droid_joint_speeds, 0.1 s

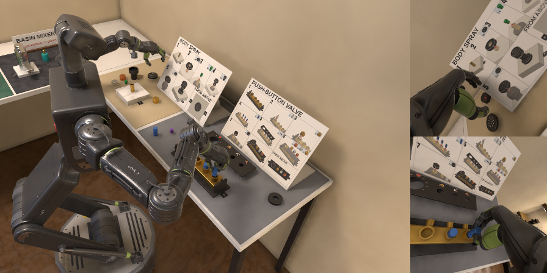R joints 82 66 -85 127 51 -78 73, 455 -256 100, 0 -1 -100, 99 -14 0, 11, tips 15 34 124, 24 60 125, 6 60 125, -10 43 56, -22 42 51. L joints -30 65 47 124 55 -63 11, 416 481 164, 31 22 -93, -95 4 -31, 56, tips 15 -11 124, 24 -82 125, 6 -83 125, -10 -40 66, -22 -39 60. Torso joints 378. Base. Camera 37 -1032 1037, 32 68 -66, 93 -36 8

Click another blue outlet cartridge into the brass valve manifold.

[-0.09, -0.02, -0.04, -0.02, -0.11, 0.06, 0.04, 1.00, -0.001, 0.015, -0.011, -0.005, -0.012, -0.011, -0.008, -0.019, -0.010, 0.000, 0.000, 0.000, 0.000, 0.000, 0.000, 0.00, 0.00, 0.00, 0.00, 0.00, 0.00, 0.00, 0.41, 0.000, 0.000, 0.000, 0.000, 0.000, 0.000, 0.000, 0.000, 0.000, 0.000, 0.000, 0.000, 0.000, 0.000, 0.000, 0.000, 0.000, 0.000, 0.00]
